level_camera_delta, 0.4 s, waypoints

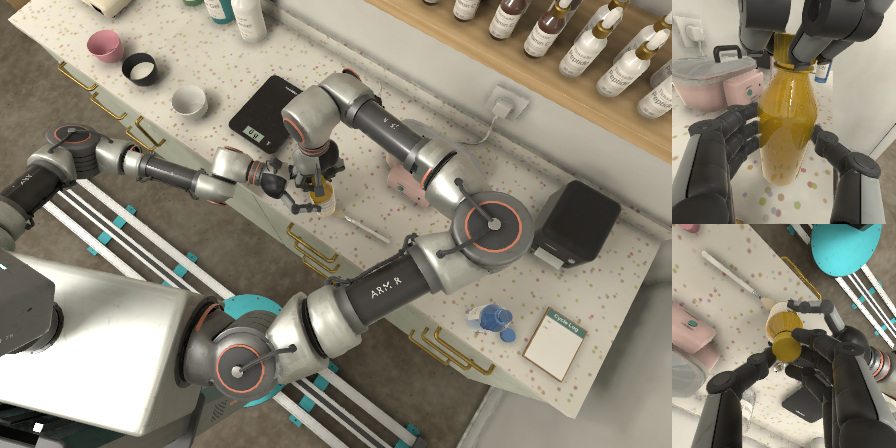R -55 765 352, 0 100 0, -98 0 -18, 22, tips 0 -16 144, 23 17 146, 0 23 147, -23 7 143. L -60 856 346, 94 17 -28, -29 -1 -96, 52, tips 0 37 144, 23 -32 147, 0 -33 147, -23 -34 147. Base. Camera 938, -2 95 30, 100 2 0

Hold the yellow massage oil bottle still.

R502500499500533500486t500521490i500488496m500480493r500500500 L500500500500499500485t500473493i500515497m500516497r500517497 B500500500
